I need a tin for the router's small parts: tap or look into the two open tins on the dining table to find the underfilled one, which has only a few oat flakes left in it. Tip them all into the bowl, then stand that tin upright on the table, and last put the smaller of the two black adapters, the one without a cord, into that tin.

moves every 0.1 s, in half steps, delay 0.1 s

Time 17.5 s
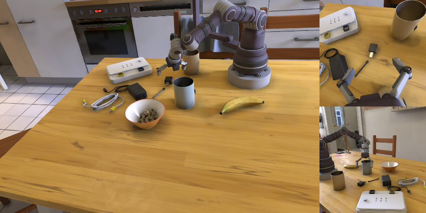C535 R497613472485579559597499525092e545555453

R477516545494542501500
R477518543496542500500
R481516539496538500500
R487510528498526500500
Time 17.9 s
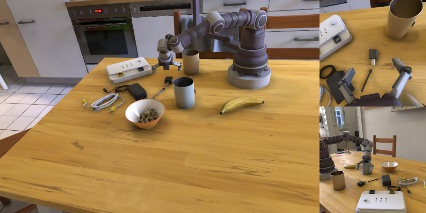C535 R493616480501581558600499499092e538565458

R492506515498514500500
hold
hold
hold
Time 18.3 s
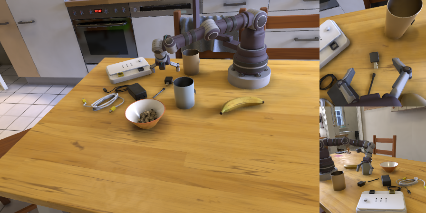C535 R492618483507582557599499490092e534572463

hold
R503528510500500502463
R506556519
R507570523500502502500
R504564520
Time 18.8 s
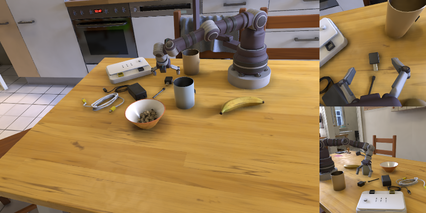C535 R492623485506582557599500489086e534573463

R503542512
R501524506
hold
hold
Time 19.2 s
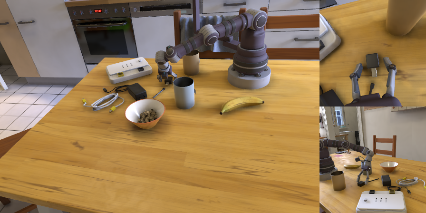C535 R493631487506582557599500489055e534577465

hold
R500500500500500500463
hold
hold
hold
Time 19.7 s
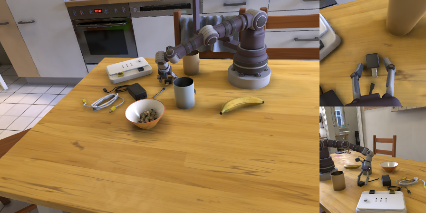C535 R492631487506582557599501489050e534577465

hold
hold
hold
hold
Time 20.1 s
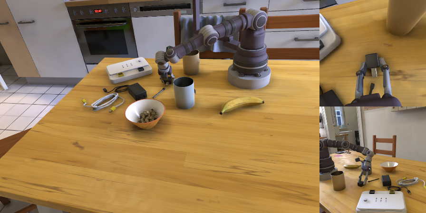C535 R492631487506582557599501489032e534577465

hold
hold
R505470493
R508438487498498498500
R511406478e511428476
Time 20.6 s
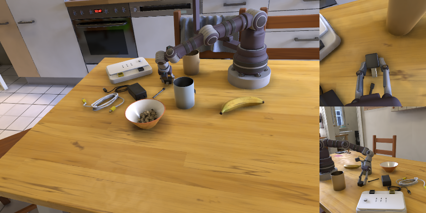C535 R493630487506582557599501489032e534576465

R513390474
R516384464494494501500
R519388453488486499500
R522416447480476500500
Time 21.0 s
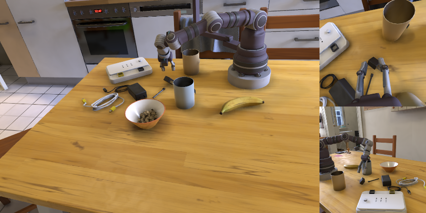C535 R495612482505583556600500491027e537563461

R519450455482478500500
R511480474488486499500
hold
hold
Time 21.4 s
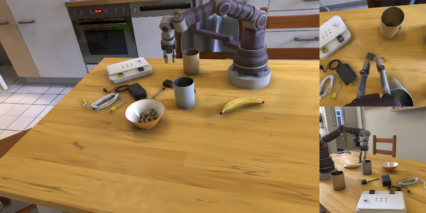C535 R498601475498588547600500503018e543550460

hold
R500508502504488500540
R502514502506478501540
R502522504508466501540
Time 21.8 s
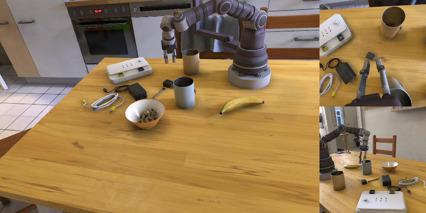C535 R498601475497588547600500507018e543550460

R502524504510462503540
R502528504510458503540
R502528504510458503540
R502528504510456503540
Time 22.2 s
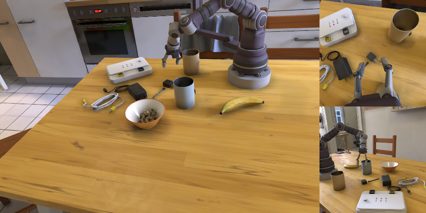C535 R498606475484585550596500529049e545546460

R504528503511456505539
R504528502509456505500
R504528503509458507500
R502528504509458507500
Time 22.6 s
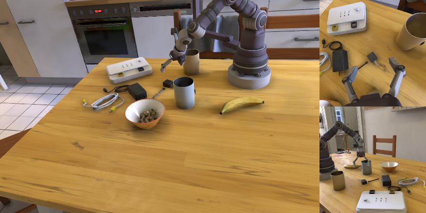C535 R499611476469581549584500554084e548543460

R502528504509458507500
R502526502507458507500
R504522502507462507500
R502516502505474505500
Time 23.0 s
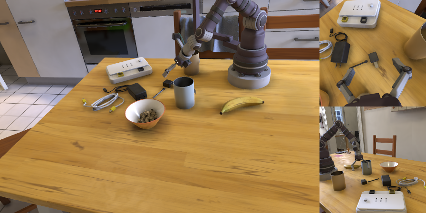C535 R499616477453577543568500573092e549542460

R502510502502486502500
R500504502500494500500
R500502500500498500500
R500500500
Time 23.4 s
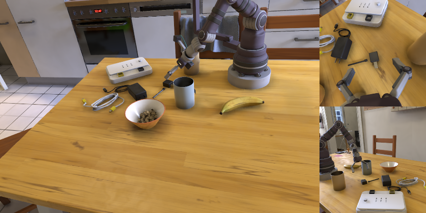C535 R499617477448576540561500579092e549542460

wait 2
R487528512500502500460
R476554521
R473568523
R478560519
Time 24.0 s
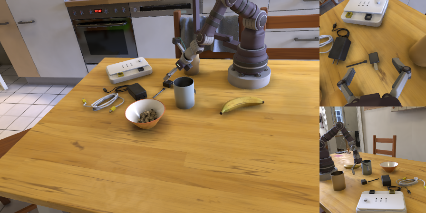C535 R498622478448576540561500579089e546546459

R487542512
R493524507
hold
hold
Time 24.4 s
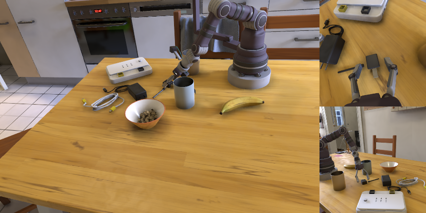C535 R495630481448575540562500579055e541553459

hold
R500500500500500500466
hold
hold
hold
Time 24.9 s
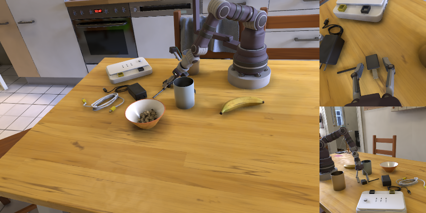C535 R494630481448575540561500579051e541554459

hold
hold
hold
hold
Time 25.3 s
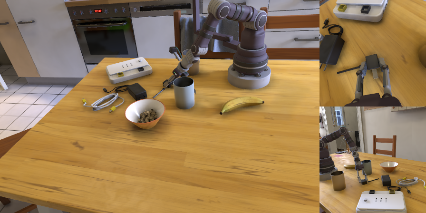C535 R494630481448575540562500579031e541554459

hold
hold
R503472494
R505442487
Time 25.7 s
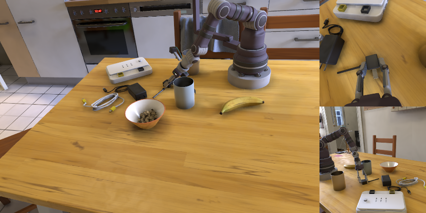C535 R494630481448575540562500579031e541553459

R508410481
R509394477
R510386469495500495500
R513390460490500487500
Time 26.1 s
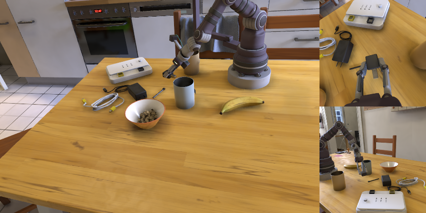C535 R496615477448576540561500579031e548543460

R516414452483498478500
R520440447480496472500
R522462445476494467500
R522474445474494465500
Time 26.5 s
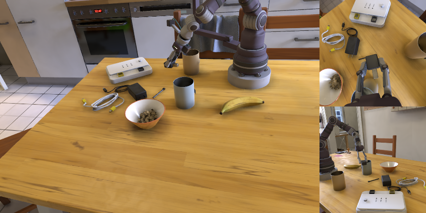C535 R499600469458585532560500580031e556534465

R521482443474494465500
R521488441476494465500
R523494439476494465500
R525500437476494465500
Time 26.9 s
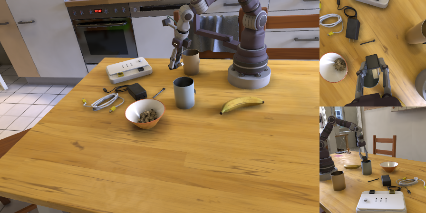C535 R503597459477596517557500582031e555534467

R524506435476494467500
R523508439478496468500
R517506456485496478500
R511504474490498487500
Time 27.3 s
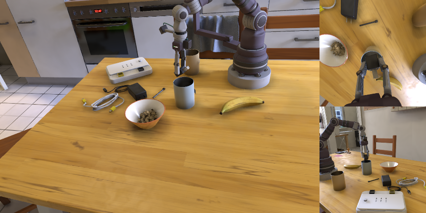C535 R507598448496600503555500584031e551537467

R505502489
hold
hold
hold
R502512498
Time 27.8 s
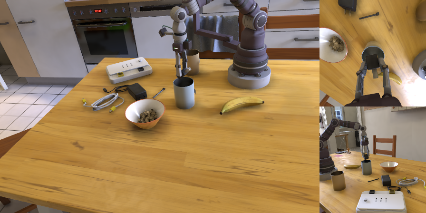C535 R508598446500600500554500584031e549538467

R502526498500500498500
R502546498
R500560500
R500570500
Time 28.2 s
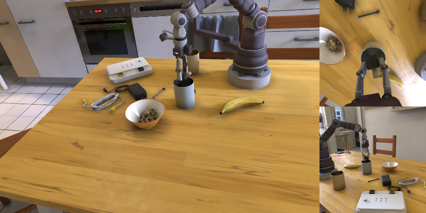C535 R508604446501600500554500584031e548539467

R500574500
R500576500
R500574500
R502566500
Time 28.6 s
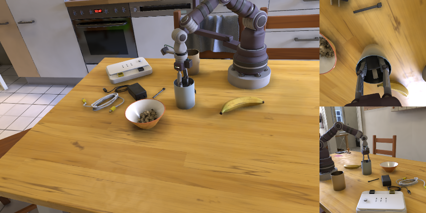C535 R508617446501600500554500584031e544544465

R502554500
R500534500e488518501
R500516500
hold
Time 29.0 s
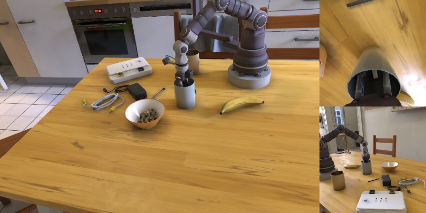C535 R508626446501600500554500584031e541549464

hold
hold
R500500500500500500510
R500500500500500500504
R500498500
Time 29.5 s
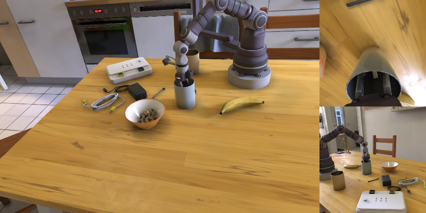C535 R508626446500600500554500584031e541549464

R500486500
R500472500500498502500
R500458500
R500448500
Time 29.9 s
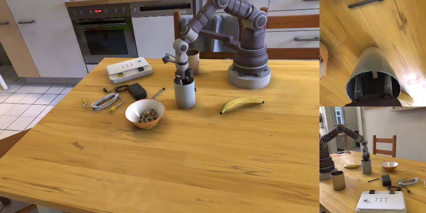C535 R508623446500600500554500584039e541548464

R498440500500500500496
R500434500
R500426500
R500424500
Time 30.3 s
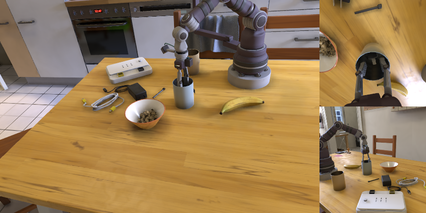C535 R508612446500600500554500584035e545543466

R500446502
R500472500
hold
hold
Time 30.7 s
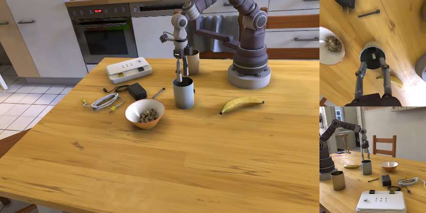C535 R508604446500600500554500584035e548539467

hold
R496474500507502511540
R494450499517506522540
R492438497522506530540
R490442497524506533540
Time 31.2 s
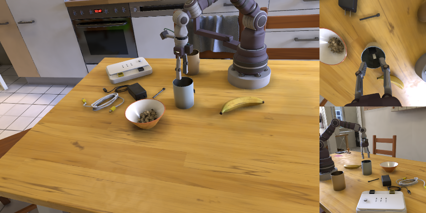C535 R508600446494600504555500584035e550538465

R490452497524506533540
R490462497524506535540
R490468497524506535538
R492472497524506533500
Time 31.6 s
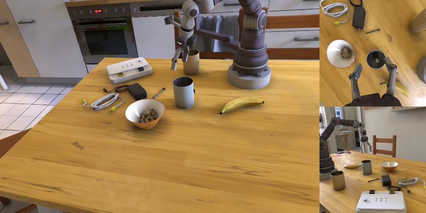C535 R506591445475595519558499581063e557536460

R492474497524506531500
R494476497521504528500
R496484497514502518500
R498492498507502509500
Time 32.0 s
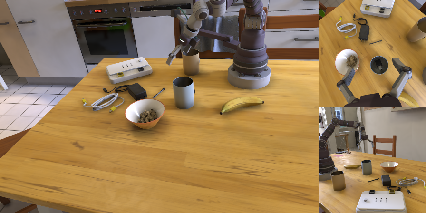C535 R504586445458585533561500579092e562538453

hold
hold
hold
hold
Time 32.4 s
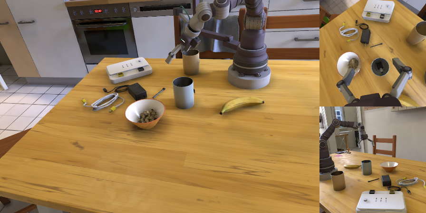C535 R504585444455582536562500579092e563539452

hold
hold
hold
hold
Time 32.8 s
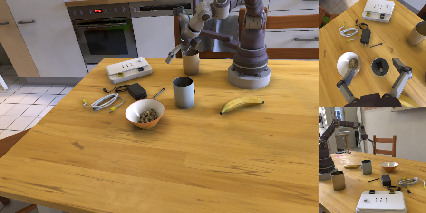C535 R504585445455582536562499579092e563539452

hold
hold
hold
hold
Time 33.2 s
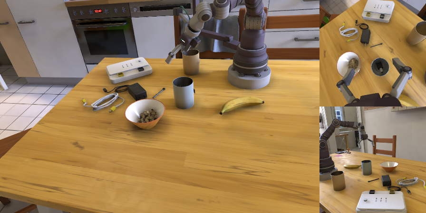C535 R504585445455582536562499579092e563539452

done
